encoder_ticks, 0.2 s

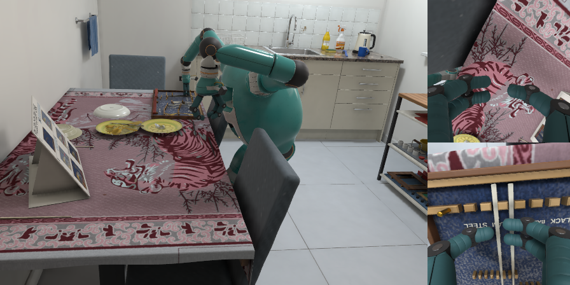R joints 65 117 -116 71 -24 46 36, 153 -766 17, -4 -1 -100, 20 98 -1, 12, tips 0 -15 130, 12 13 130, -12 14 130. L joints 108 113 -69 99 -71 102 34, 401 498 289, 0 0 -100, 94 34 0, 21, tips 0 20 130, 12 -18 130, -12 -18 130. Torso joints 400. Base. Camera 760 1609 690, -30 -87 -38, -95 31 6
2787,3383,733,2855,1770,2568,2459,12,0,-15,130,12,13,130,-12,14,130,3280,3337,1263,3174,1241,3213,2437,21,0,20,130,12,-18,130,-12,-18,130,400,0,0,2048

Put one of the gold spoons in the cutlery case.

2787,3387,738,2857,1765,2572,2462,12,0,-15,130,12,14,130,-12,14,130,3280,3337,1263,3174,1241,3213,2437,22,0,21,130,12,-18,130,-12,-18,130,400,0,0,2048
